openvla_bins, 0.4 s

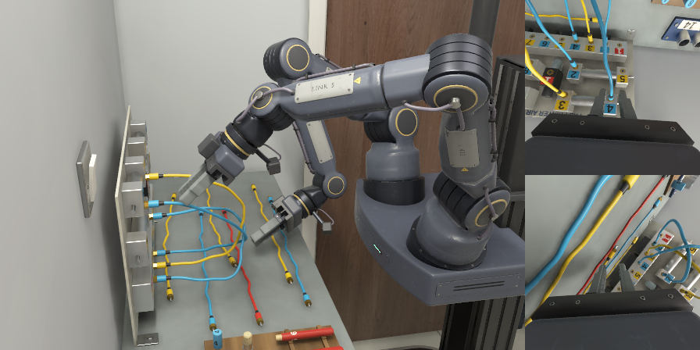R -13 151 1286, -79 58 -18, -7 -37 -93, 23. L -138 35 991, -70 69 18, 18 42 -89, 23. Base. Camera 727, 0 -91 -42

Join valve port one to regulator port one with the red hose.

132 114 153 158 175 140 53 183 148 140 128 81 104 53 128 128 128
